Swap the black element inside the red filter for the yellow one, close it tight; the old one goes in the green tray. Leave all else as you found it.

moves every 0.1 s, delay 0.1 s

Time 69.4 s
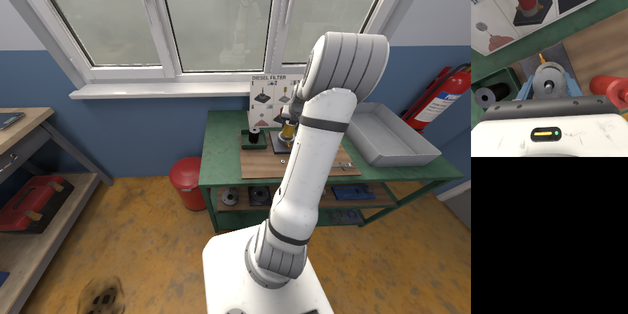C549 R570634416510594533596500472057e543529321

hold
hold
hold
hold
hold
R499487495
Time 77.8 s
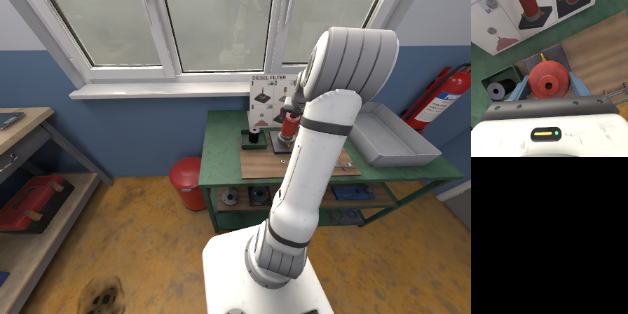C549 R570624415509595531596500472076e542527317

R500504500
R500504500
R500504500
R500504500
R500503500
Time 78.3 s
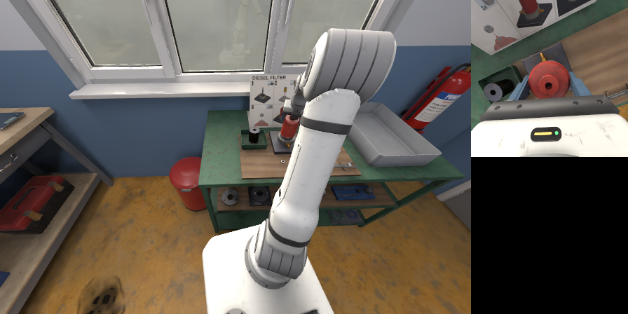C549 R570627415509595531596500472076e542527318

R499501500
R498500499
R499500498
R500500498
R501500498
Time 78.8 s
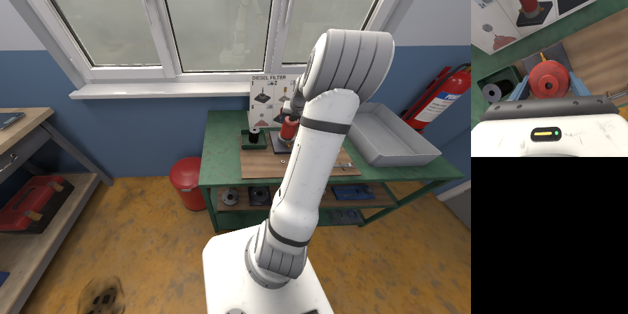C549 R570628415509595531596500472076e542527318

R502500499
R501501500
R500503500
R500504500
R500504500
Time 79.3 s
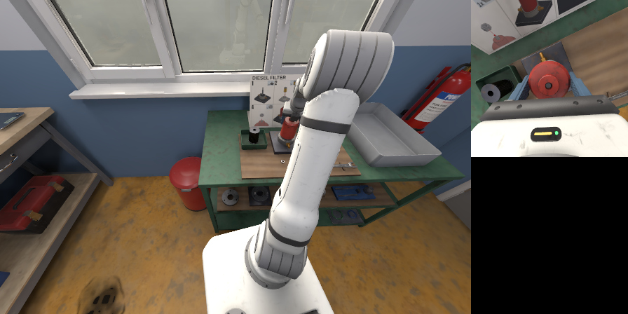C549 R570629415509595531596500472076e542528319

R500504500
R500505500501500500530
hold
R500500499
hold
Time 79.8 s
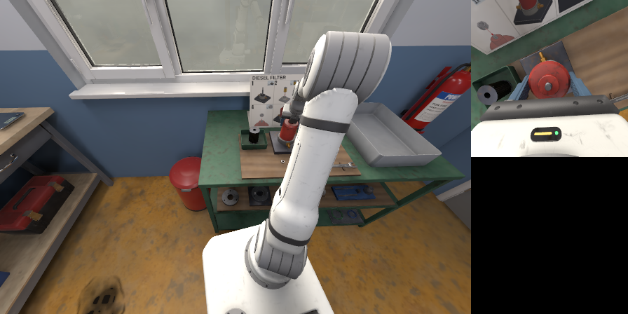C549 R570631415509594532596500472082e542528319

hold
hold
hold
hold
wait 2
R498488495497492498500
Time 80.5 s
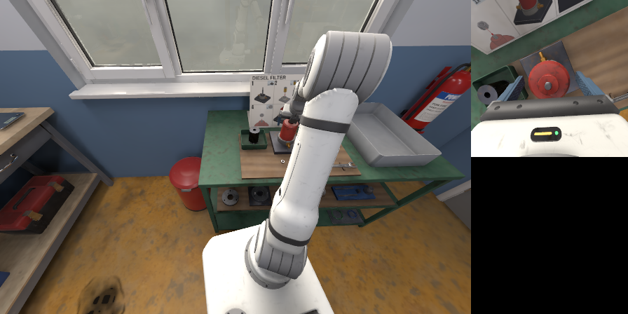C549 R570631415509594532596500472106e542528319

R496476487494483496496
R493467475492474494500
R490470464490469494472
R488487456489466494500
R487508452489465495462
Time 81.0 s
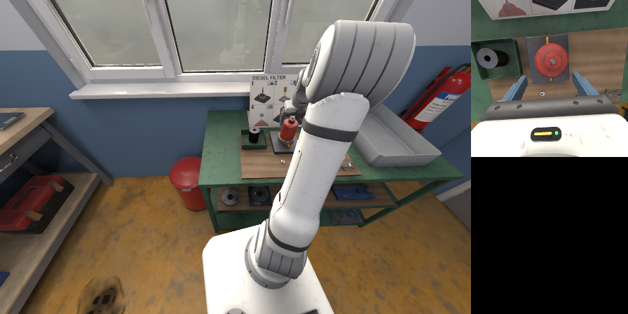C549 R566619402506597522598490516084e539523308

R488528455489465496500
R490539461490465497461
R492546469490465498500
R494547474491467499500
R495543482492471500500
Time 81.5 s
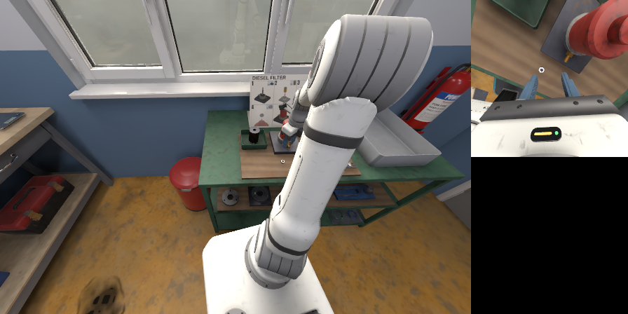C549 R562638383502600507570493571039e539523307

R496537487494475500500
R498529493495481500500
R499521496497486501500
R500511499498493501500
hold
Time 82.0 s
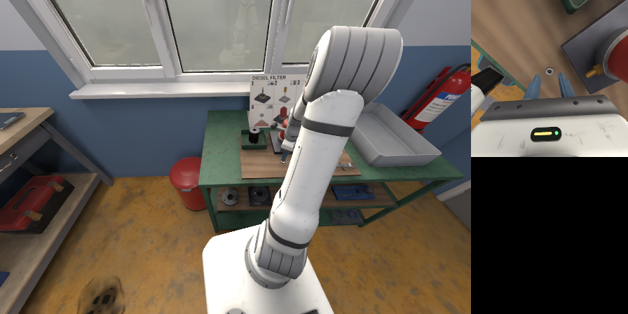C549 R561652379500600500545500589036e542527316

hold
hold
hold
R500507500
R500514500500500500497
R500517500
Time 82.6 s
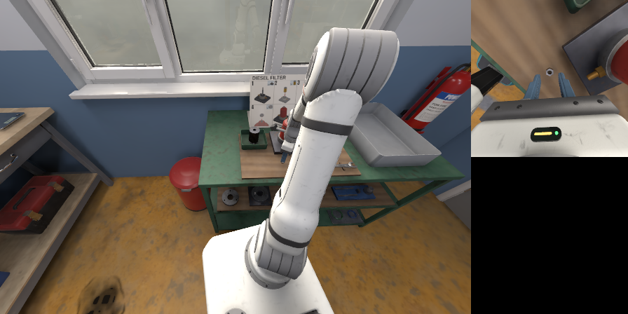C549 R561654379500600500545500589036e542528318

R500515500
R500512500501500500495
R500510500
R500506500
hold
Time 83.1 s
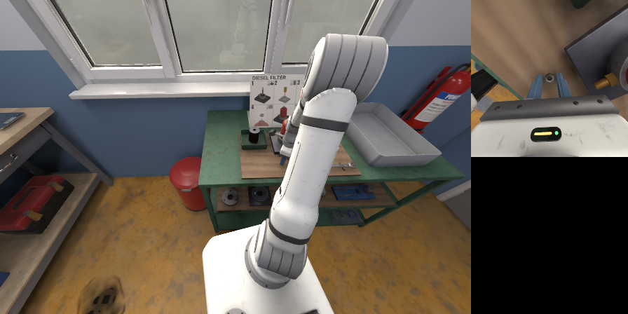C549 R561660379500600500545500589028e544530322

R500500500
R500500500500500499485
hold
hold
hold
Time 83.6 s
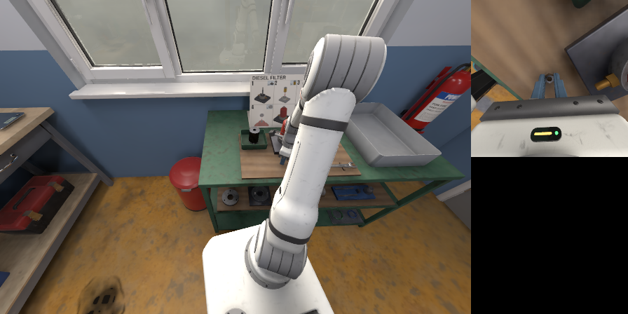C549 R561660379501600500545499589017e544530322

hold
R500500500500500500495
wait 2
R500487500500495500500
R500473501500489500500
R501459504500480500500
R502453507499472500500
R504449513499467500500
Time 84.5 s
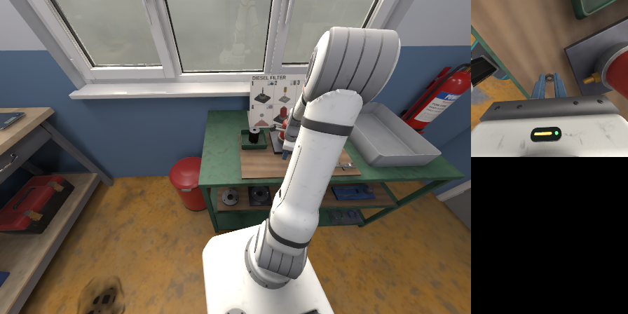C549 R561646381500600500521500598017e541525314

R505449517499465500500
R506452522500465500500
R507454526500465500500
R508457530500465500500
R509460534500465500500
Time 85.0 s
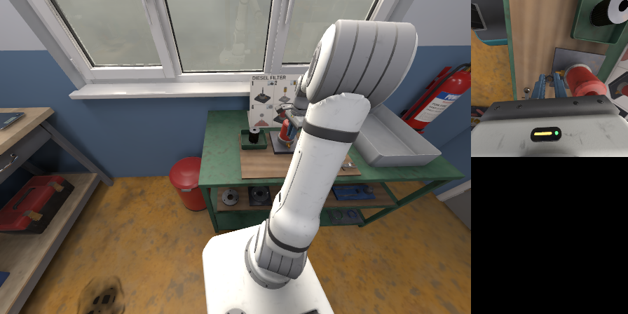C549 R564622392500600500461500592017e540524311

R510465537500466500500
R510470537500468500500
R509478535500472500500
R508487531500476500500
R506498523500481500500
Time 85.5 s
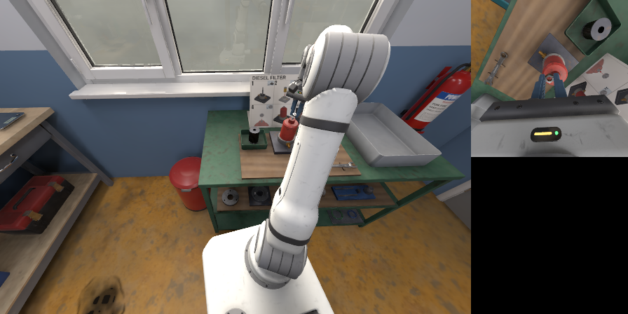C549 R569608410500600500420500559017e543530322

R505506515500487500500
R502506507500493500500
hold
R500500500
hold
